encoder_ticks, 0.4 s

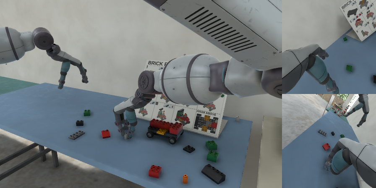R joints 68 40 -91 108 69 -40 -23, 486 18 27, 0 0 -100, 5 100 0, 1, tips 21 41 153, 25 71 155, 9 54 89. L joints 9 58 -4 120 42 -64 24, 558 403 164, -1 1 -100, -99 10 1, 119, tips 21 14 152, 30 -130 154, 6 -130 154. Torso joints 535. Base. Camera -119 -468 447, 79 53 -31, 56 -83 -1
2824,2505,1008,3273,2835,1588,1788,1,21,41,153,25,71,155,9,54,89,2153,2702,1997,3418,2528,1318,2324,119,21,14,152,30,-130,154,6,-130,154,535,0,0,2048

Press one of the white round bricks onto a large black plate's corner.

2824,2505,1008,3273,2835,1588,1788,0,23,56,149,26,57,150,9,54,83,2152,2702,1997,3419,2528,1318,2324,119,21,13,152,30,-130,154,6,-130,154,535,0,0,2048
